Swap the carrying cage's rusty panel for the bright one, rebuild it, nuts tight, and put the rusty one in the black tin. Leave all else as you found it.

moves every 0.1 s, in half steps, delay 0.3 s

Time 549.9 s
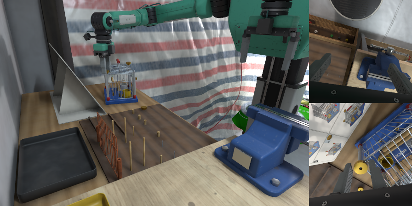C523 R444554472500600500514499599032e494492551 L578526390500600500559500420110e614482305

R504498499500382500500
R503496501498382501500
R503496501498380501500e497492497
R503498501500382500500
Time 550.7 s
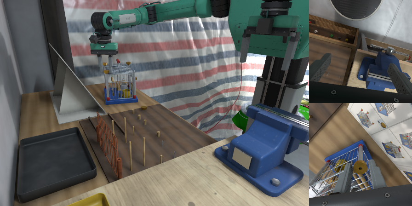C523 R444554472500600500400500491032e494490551 L578526390500600500559500420110e614482305

R503496501500380500500
R503498501500382500500
R502498499500384500500e497494497
R502498499500382500500
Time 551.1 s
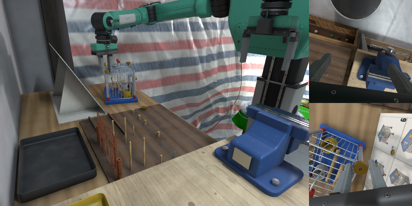C523 R444554472500600500445500417032e494490551 L578526390500600500559500420110e614482305

R502496499498380501500
R504496499498390501500
R504496501501434502500
R504498501501478502500
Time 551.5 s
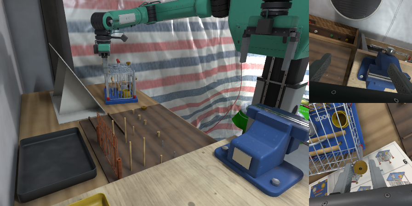C523 R444554472501600500531500405032e493489551 L578526390500600500559500420110e614482305

R502498499500496500500
hold
hold
R504496501500550500484
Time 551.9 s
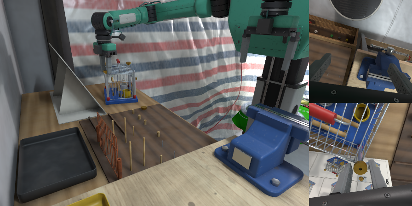C523 R444554472500600500575500434032e493489551 L578526390500600500559500420110e614482305

R504496501500600500500
R503498501502618499500
R502498499502620499500e495500493
R502498499500618500500
